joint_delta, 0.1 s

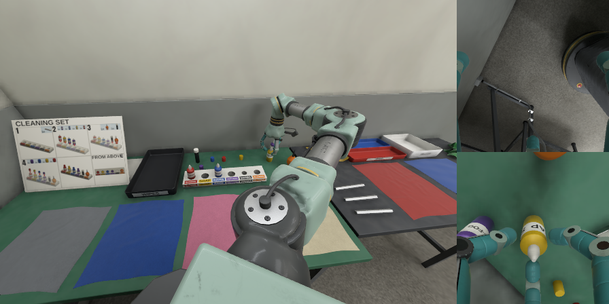R joints 78 118 -86 75 -116 104 48, 81 -766 69, 0 0 -100, 56 83 0, 41, tips 0 -29 146, 25 14 145, -24 14 145. L joints 124 46 -112 82 -107 118 -97, 524 330 239, 0 0 -100, 0 -100 0, 142, tips 0 82 147, 71 -41 147, -71 -41 147. Torso joints 267. Base. Head -69 35. Camera 55 -84 519, 29 -76 -58, -93 -36 0

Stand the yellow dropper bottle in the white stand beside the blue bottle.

R519499469504505477513507t500497501i503502501m497501501 B500500500 E500500
